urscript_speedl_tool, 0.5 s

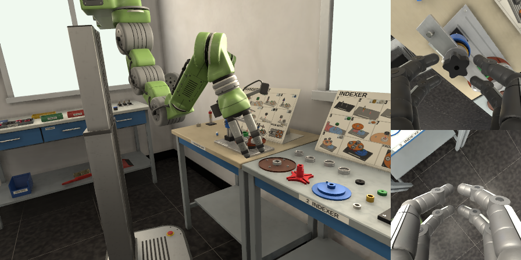R 121 216 590, 33 93 -14, -14 -10 -98, 4, tips 18 -10 147, 18 10 147, -18 10 147, -18 -10 147. L 159 266 1366, -1 100 -3, 96 0 -28, 47, tips 18 32 147, 18 -32 146, -18 -31 146, -18 31 146. Base. Camera 455, -2 26 97, 100 8 0

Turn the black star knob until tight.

speedl(in_tool([0.000, 0.000, 0.000, 0.00, 0.00, 0.00]), a=5) # right
rq_move(247) # right
set_thumb([0.000, 0.000, 0.000]) # right
set_index([0.000, 0.000, 0.000]) # right
set_middle([0.000, 0.000, 0.000]) # right
set_ring([0.000, 0.000, 0.000]) # right
speedl(in_tool([0.012, 0.016, -0.004, -0.08, 0.00, -2.09]), a=5) # left
rq_move(158) # left
set_thumb([0.000, 0.000, 0.000]) # left
set_index([0.000, 0.000, 0.000]) # left
set_middle([0.000, 0.000, 0.000]) # left
set_ring([0.000, 0.000, 0.000]) # left
set_base([0.000, 0.000, 0.000])
